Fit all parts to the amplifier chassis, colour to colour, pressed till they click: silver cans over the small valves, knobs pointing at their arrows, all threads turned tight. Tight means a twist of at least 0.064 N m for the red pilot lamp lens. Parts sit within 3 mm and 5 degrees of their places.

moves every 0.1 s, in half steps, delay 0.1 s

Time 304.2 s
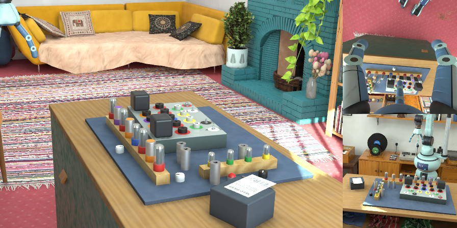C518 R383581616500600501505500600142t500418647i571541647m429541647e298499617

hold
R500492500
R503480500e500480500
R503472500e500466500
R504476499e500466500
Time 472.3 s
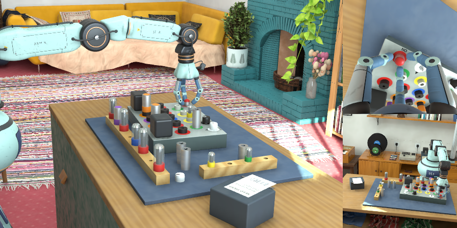C518 R516646728503600501535500406035t500475646i522513646m478513646e434578694

R500500500497396500500
R500500500496396498500
R500498500496394498500
R500500500496394501500
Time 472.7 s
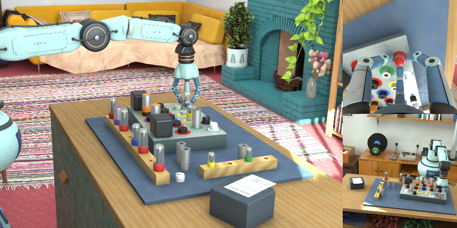C518 R516646728504600501591497459035t500475646i522513646m478513646e434578694

R500500500496392501500
R500502500496394501500
R500498500496396498500
R500502500496396498500
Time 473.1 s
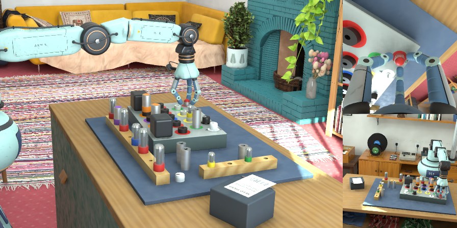C518 R517646728503600501593497537035t500475646i522513646m478513646e434581694

R500498500496394498500
R499502498496396501500
R500500500496394501500
R500500500494396499500
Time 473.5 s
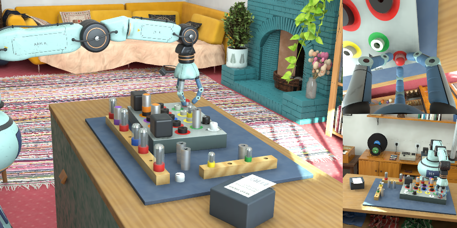C518 R517646728503600501547497588035t500475646i522513646m478513646e434578694

R500498500496394498500
R498500501496394498500
R500502500494396499500
R500500500494394499500
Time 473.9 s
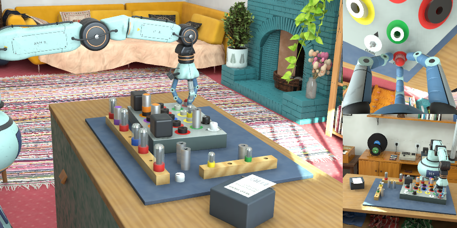C518 R516646728504600501460500592035t500475646i522513646m478513646e434577694

R500500500497422500500
R500498500500464500500
hold
hold
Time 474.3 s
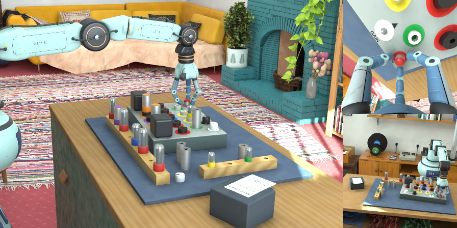C518 R516646728503600501423502564035t500475646i522513646m478513646e434578694

hold
Rt500504500i496498500m503498500
hold
Rt500504500
Rt500504500i496498500m503498500
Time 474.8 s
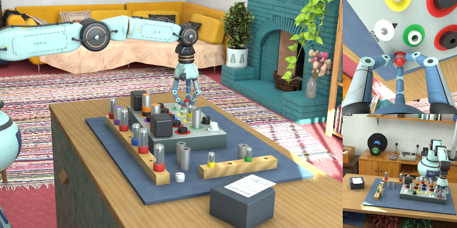C518 R516646728503600501424502565029t500478646i519511646m480512646e434578694

Rt500504500i496498500
Rt500504500i496498500m503498500
Rt500504500i496498500m503498500
Rt500499500i501500500m503498500
Rt500503499i496497498m503498499
Rt500507497i491495495m507496496
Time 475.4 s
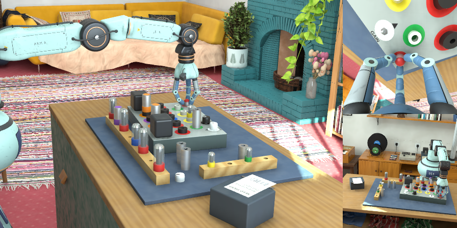C518 R516646728503600501424502565022t500481647i516509647m483509647e434578694

Rm507496496
Ri491495496
R500500500500514500500i492495496
R500500500500536500500t500506497
R500500500503562500500
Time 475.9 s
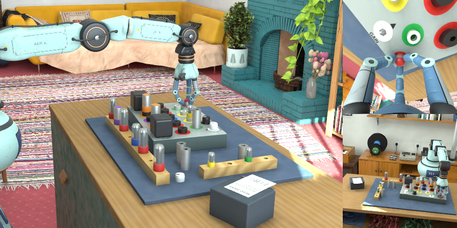C518 R516646728503600501429502571020t500483646i515509646m484509646e434578694

R500500500504586502500
R500500500504602502500t500507497i491494495m508496496
R500500500503606500500t500508497i489494495m509495496
R500500500504604499500t500509496i488493494m510494495
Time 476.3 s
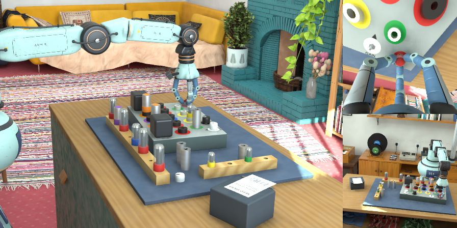C518 R516646728503600501479500598019t500483646i515509646m484509646e434580694

R500500500504604499500
R500500500506604501500
R500500500506606501500
R500500500504606502500
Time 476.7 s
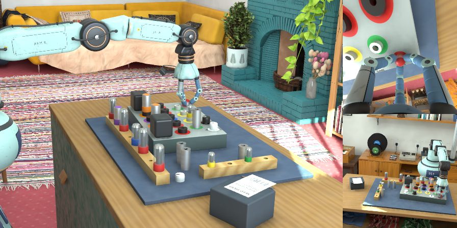C518 R516646728503600501563497577019t500483646i515509646m485509646e434577694

R501500502504606502500
R501500502504604499500
R500500500504604499500
R500498500504606499500
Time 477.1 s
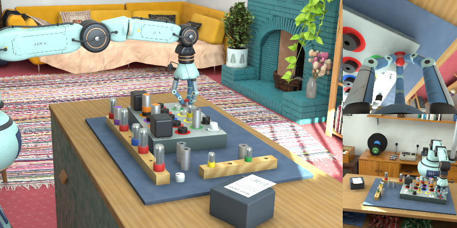C518 R516646728503600501600496508019t500483646i515508646m485509646e434579694

R503500500504604502500
R502500499506604501500
R502500499504606499500
R502500499503604500500
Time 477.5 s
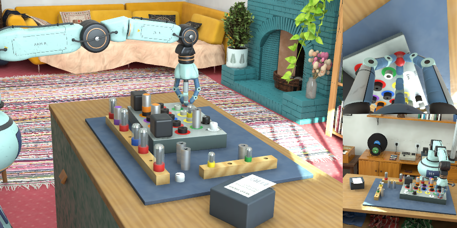C518 R516646728503600501575498434019t500483646i516508647m485509645e434579694

R502500499503604500500
R502500499504606499500
R502498499504604499500
R502500499506606501500
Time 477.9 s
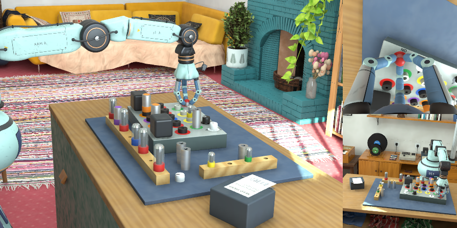C518 R516646728503600501505501400019t500483646i515508646m485508645e434578694

R502500499506604501500
R502498499503606500500
R502500499503606500500
R500500500503578500500
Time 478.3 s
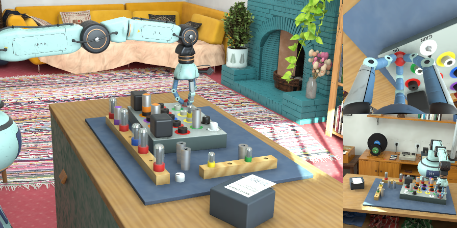C518 R516647728503600501432503427019t500483646i515508646m484508645e434579694

R499498498503532500500
R502500499500508500500t500508497i489495495m508497497
Rt500506497i491496496m506498498
Rt500507497i490495495m507497497
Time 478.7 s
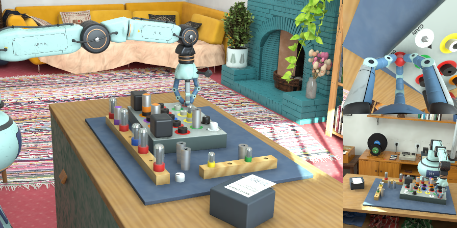C518 R517647728503600501416503446019t500483646i515509646m484509646e434579694

R499500498t500506498i492495496m506497498
Rt500503499i496498498m503499499
Rt500500499i500501500m500501500
Rt500498500i502502500m498501500
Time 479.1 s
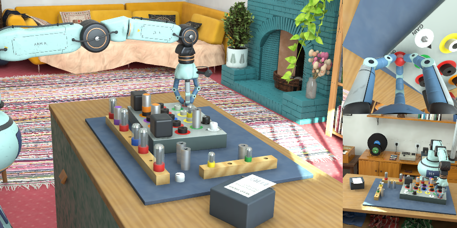C518 R516646728503600501416503446021t500482647i516509647m483509646e434579694

Rt500496500i504502500m496502500
Rt500494500i506503500m495504500
Rm496503500
Rm498502500
hold
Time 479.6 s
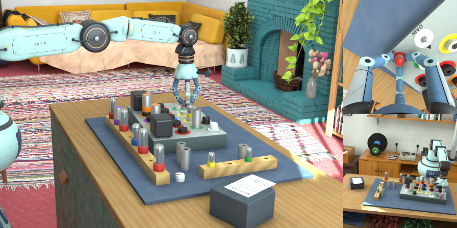C518 R516646728503600501416503446032t500476647i521512647m479512646e434579694

hold
hold
R500500500500486500500
R500500500500464500500
R500500500497438500500
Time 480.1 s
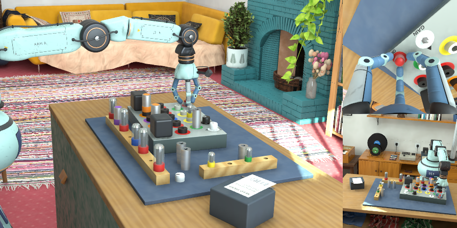C518 R516646728503600501420503439034t500475647i522513647m478513646e434578694

R500500500496412498500
R500500500497400500500
R500498500496398501500
R500502500494394499500
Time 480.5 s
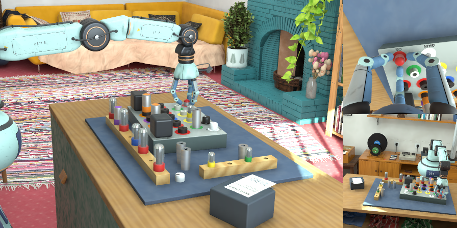C518 R516646728503600501474502403034t500475647i522513647m478513646e434578694

R501500502496394498500
R500498500497396500500
R500500500496394501500
R500500500494394499500
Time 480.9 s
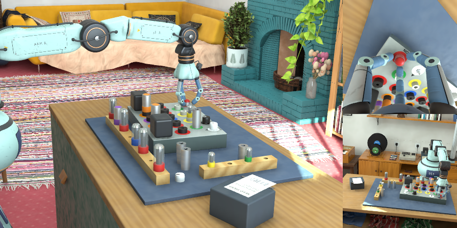C518 R516646728503600501552499414034t500475647i522513647m478513646e434578694

R500500500496396498500
R500498500497396500500
R500502500496396501500
R500502500496396501500
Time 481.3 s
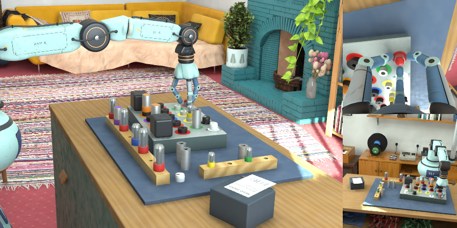C518 R516646728503600501597497478034t500475647i522513647m478513646e434578694

R500498500497396500500
R500500500496394498500
R500500500496394498500
R500500500496398501500
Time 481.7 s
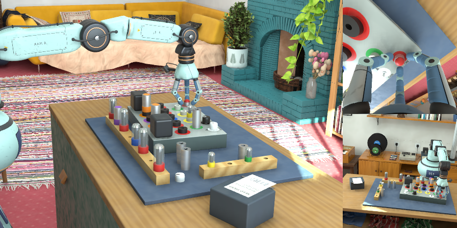C518 R516646728504600501584496554034t500475647i522513647m478513646e434578694

R500500500494396499500
R500502500494394499500
R499498498496394498500
R499502498496394501500
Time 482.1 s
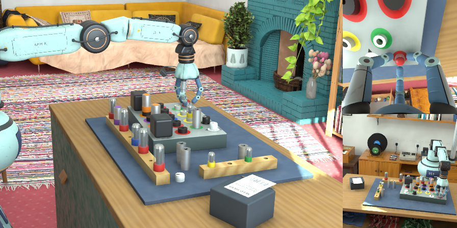C518 R516647728503600501520499598034t500475647i522513647m478513646e434579694

R500498500496396501500
R500504500496396501500
R500498500496398498500
R500500500497422500500
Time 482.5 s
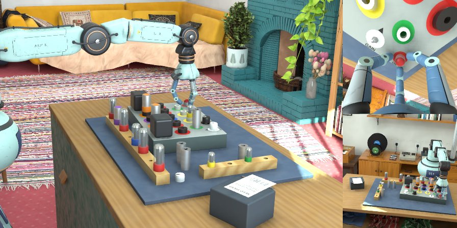C518 R516647728503600501445501583034t500475647i522513647m478513646e434581694

R500498500499464498500
hold
R500496500500500500500
hold
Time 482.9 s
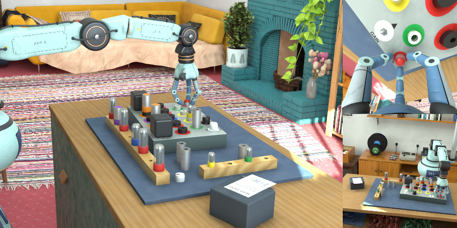C518 R516646728504600501425502566034t500475647i522513647m478513646e434577694

hold
R500500500t500501500i499499500
Rt500505500i495498500m503498501
hold
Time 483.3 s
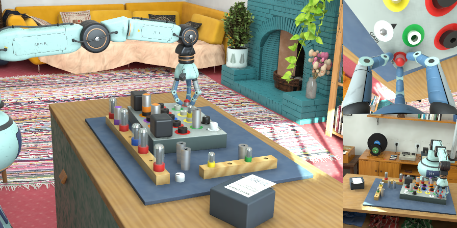C518 R516646728503600501425502566034t500475647i522512647m478513646e434579694

Rt500505500i495497500m504498500
Rt500505500i495497500m505497500
Rt500505500i495497500m505497500
Rt500505500i500500499m505497500
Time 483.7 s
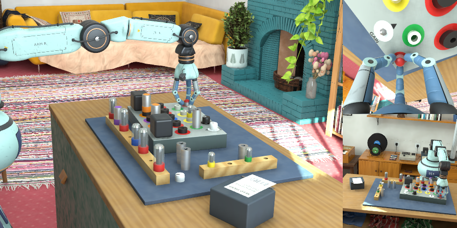C518 R516646728503600501425502566023t500481647i517510647m482510647e434579694

Rt500502499i496497498m503498498
Rt500506497i491494495m508495495
Rt500507496i489493495m509494495
Ri490494495
R500500500500514500500m508495496
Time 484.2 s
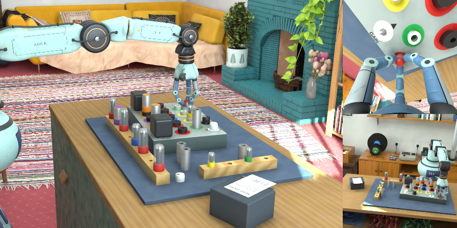C518 R516646728503600501425502566020t500483647i516509647m484509647e434579694

R500500500502536499500
R500500500503562500500
R500500500504586502500
R501500502504600502500
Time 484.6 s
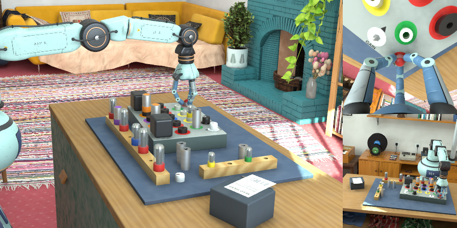C518 R516647728503600501453501588019t500483646i516509647m484509646e434578694

R500500500504604499500t500508497i489494495m510494495
R500500500504604499500t500509496i487493494m511493494
R500498500504604502500i486493493m511492494
R502500499504604502500
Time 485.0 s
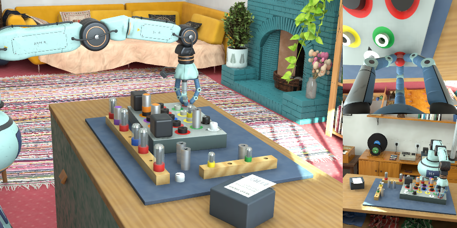C518 R516647728503600501530498595019t500483646i516509647m485510646e434577694

R502500499504604499500
R500500500504604499500
R500498500506606501500
R502500499504604502500
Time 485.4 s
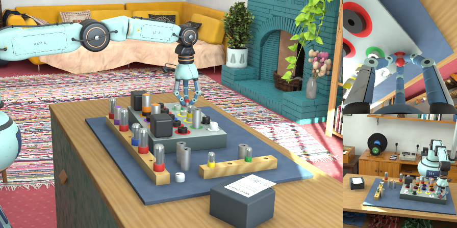C518 R516647728503600501589497545019t500483646i515509647m485509646e434578694

R502500499503602500500
R500498500504604499500
R500500500504606499500
R502500499506604501500
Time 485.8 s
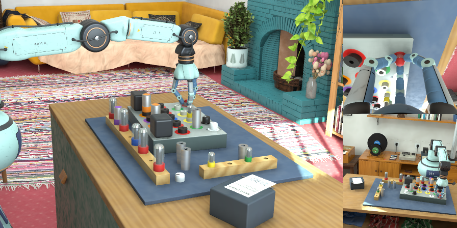C518 R516647728503600501595497468019t500483646i516509647m485509646e434578694

R502500499506604501500
R500500500503604500500
R500500500503604500500
R500500500504606499500t500510495m509492494
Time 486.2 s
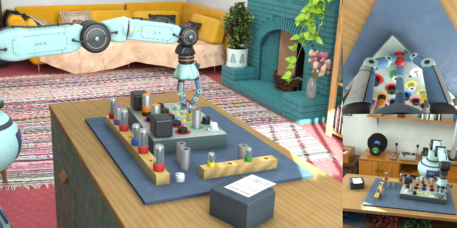C518 R516647728503600501543499410019t500483646i515509647m485509646e434579694

R500498500504604499500
R502500499504604502500t500508496i488495494m507493496
R502500499504604502500t500507497i490497495m504493497
R502498499504604499500i489497495m505492497
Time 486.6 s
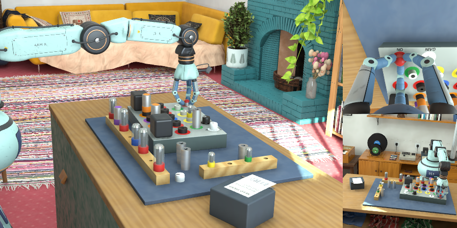C518 R516647728503600501467502406019t500483646i516507647m486511646e434580694

R502498499504606499500t500509496i486499494m505489496
R500498497503580500500t501510495i484500494m507490495
R500500500500536500500t501509496i487503496m505488495
R500500500500500500500t501510496i486505496m506485495
